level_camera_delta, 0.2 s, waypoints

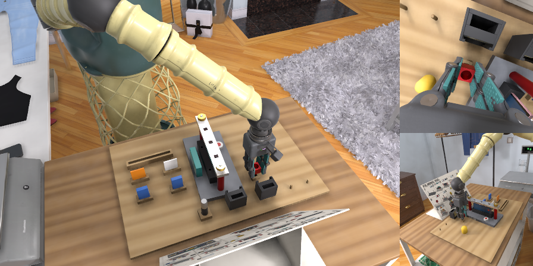R 141 827 625, 0 100 0, -95 -1 -32, 27. Base. Camera 894, -3 73 69, 100 4 0

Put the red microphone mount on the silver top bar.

R486456505500499499474 B500500500
